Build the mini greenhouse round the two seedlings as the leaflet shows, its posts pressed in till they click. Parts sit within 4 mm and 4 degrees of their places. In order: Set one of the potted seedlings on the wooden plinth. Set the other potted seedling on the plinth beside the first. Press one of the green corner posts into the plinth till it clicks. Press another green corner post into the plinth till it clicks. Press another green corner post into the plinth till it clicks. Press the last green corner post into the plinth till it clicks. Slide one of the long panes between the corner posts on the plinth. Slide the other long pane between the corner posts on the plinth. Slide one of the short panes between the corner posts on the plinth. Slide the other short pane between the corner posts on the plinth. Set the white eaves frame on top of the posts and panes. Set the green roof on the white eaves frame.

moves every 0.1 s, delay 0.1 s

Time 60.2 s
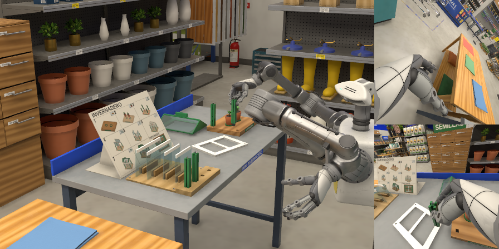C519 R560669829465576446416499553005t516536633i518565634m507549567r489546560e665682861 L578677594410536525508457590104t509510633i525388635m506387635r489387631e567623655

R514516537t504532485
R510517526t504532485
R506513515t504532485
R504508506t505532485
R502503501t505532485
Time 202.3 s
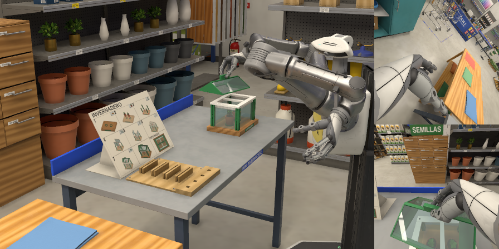C519 R552646874461582458426499567007t517539634i525562635m506562636r489547560e675623895 L592639613407536503487457590104t509510633i525388635m506387635r489387631e567585670

R520516501500488499500t497519493
R513514500499491500500t497519493
R507510500499495500500t497519493
R504505499t497519493
R502501499500499499500t497519493
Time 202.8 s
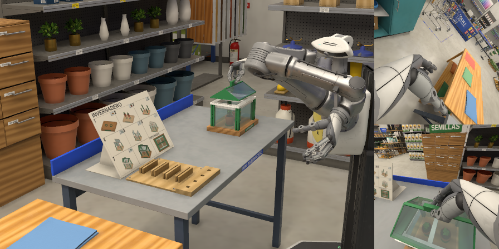C519 R562654875470582451414500551007t517539634i525562635m507562636r489547560e684630893 L591639613407536503487457590104t509510633i525388635m506387635r489387631e567585671

Rt497519493
R501499499500500500500t497518493
Rt497518493
Rt497519493
Rt497519493
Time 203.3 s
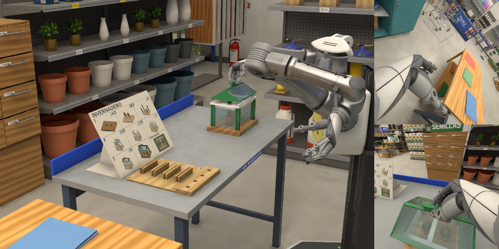C519 R563655875471582450413500550007t517539634i525562635m507562636r489547560e685630893 L591639613407536503487457590104t509510633i525388635m506387635r489387631e567585670

Rt497519493
Rt497519493
R501498498t497519493
Rt497519493
R501498498t497519493
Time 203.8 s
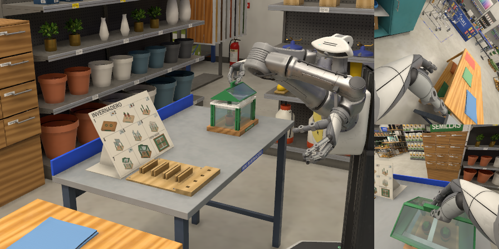C519 R563655875471582450413500550007t517539634i525562635m507562636r489547560e684630893 L591639613407536503487457590104t509510633i525388635m506387635r489387631e567585670

Rt496519493
Rt496519493
Rt496519493
Rt496519493
R501500498501500501500t496519493
R501502498502500501500t496519493
R501504498503500502500t496519493
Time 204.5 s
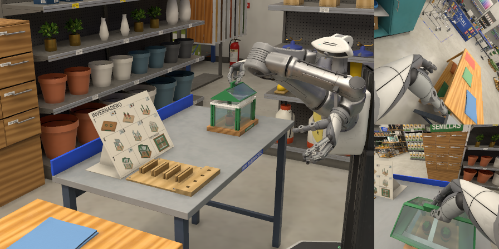C519 R562655874471582451413500550007t517539634i525562635m507562636r489547560e685630893 L591639613407536503487457590104t509510633i525388635m506387635r489387631e567585670

R502505498t496519493e502506500
R502506498502500501500t496519493
R501504498t496519493
R501503499t496519493
R501501499t496518493
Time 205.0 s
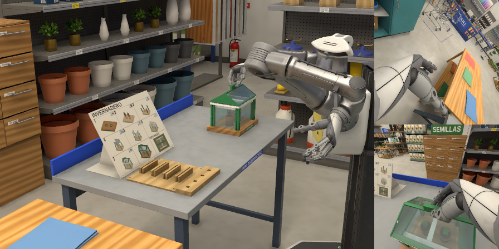C519 R563659874469583454413496550007t517539634i525562635m507562636r489547560e686632892 L591639613407536503487457590104t509510633i525388635m506387635r489387631e567585670

Rt496518493
Rt496518493
Rt496519493
Rt496519493
Rt496519493
R501499499t496517494i499492497m499493496
Rt498508498i499496499m500497499
Rt500499500i499500500m501500500
Ri500501500m500501500
hold
Rt500500499i500501500m500501500
Rt500499500i500502500m500502500
Rt500497500i500503500m500503500
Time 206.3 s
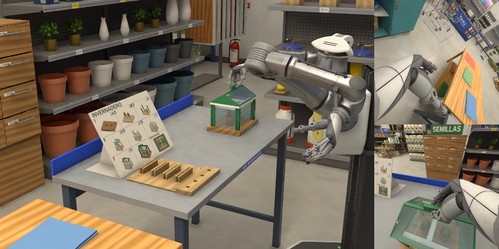C519 R562660874469583454413496550012t516536634i525564636m507564636r489547560e686632892 L591639613407536503487457590104t509510633i525388635m506387635r489387631e567585670

hold
Rt500499500m500503500r500499503
Rm500501500r500497506
R502497500t499497500i500504500m500504500r500497507
R503494502t499496500i500505500m500505500r500498507
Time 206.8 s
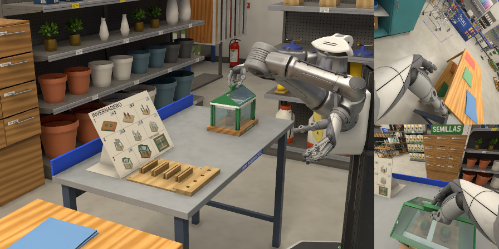C519 R563660874469583454413496550016t516534634i526567636m507567636r489544565e686632892 L591639613407536503487457590104t509510633i525388635m506387635r489387631e567585670

R505488505
R507481508t500499500i500501500m500500499r500500503
R509473511t500497500i500503500m500502500
R510467514t499494500i500506500m500506500
R511462515t499491500i500509500m500509500e497500501
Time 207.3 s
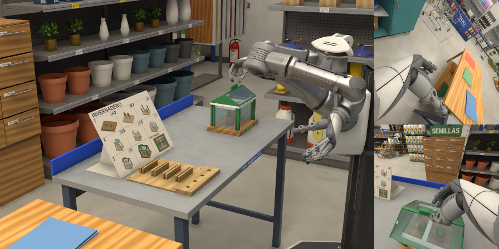C519 R566650879469583454414496550027t515529634i526573636m507572635r489543571e687632892 L591639613407536503487457590104t509510633i525388635m506387635r489387631e567585670

R512459515t498490500i500510500m500510500e494500502
R511462514
R509467512
R507476508
R505485504
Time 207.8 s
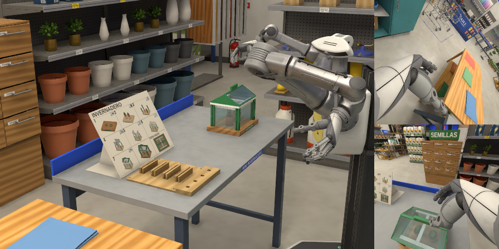C519 R571631887469583454414496550049t513518634i526584636m507583635r489543571e685631892 L591639613407536503487457590104t509510633i525388635m506387635r489387631e567585670

R503492501
R501496500
hold
hold
hold
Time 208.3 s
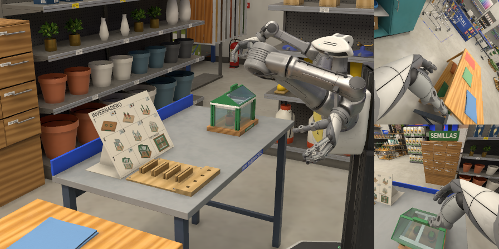C519 R572628888469583454413496550049t513518634i526584636m507584635r489543571e685630893 L591639613407536503487457590104t509510633i525388635m506387635r489387631e567585670

hold
hold
hold
hold
hold
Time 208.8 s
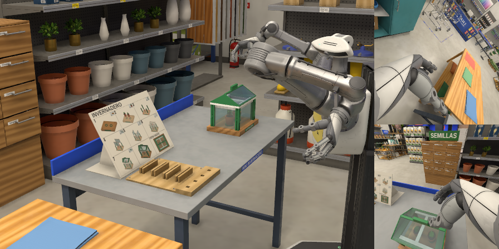C519 R572628888469583454413496550049t513518634i526584636m507584635r489543571e685630893 L591639613407536503487457590104t509510633i525388635m506387635r489387631e567585670

hold
hold
hold
hold
hold
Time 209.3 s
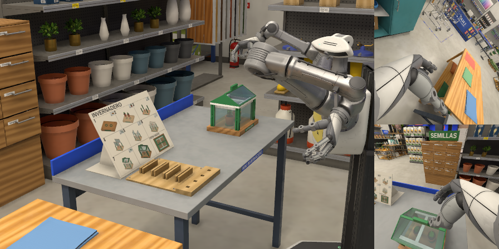C519 R572628888469583454413496550049t513518634i526584636m507584635r489543571e685630893 L591639613407536503487457590104t509510633i525388635m506387635r489387631e567585670

done
